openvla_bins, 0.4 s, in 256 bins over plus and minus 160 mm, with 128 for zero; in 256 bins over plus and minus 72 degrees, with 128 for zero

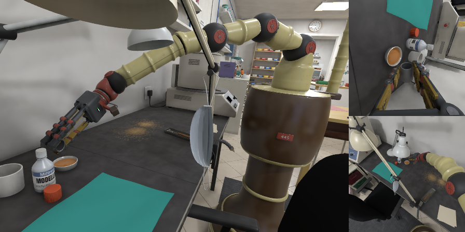R -333 79 534, -42 72 -55, 0 -60 -80, 36. Camera 313, 8 -96 -28

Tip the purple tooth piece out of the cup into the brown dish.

130 133 123 146 108 140 49
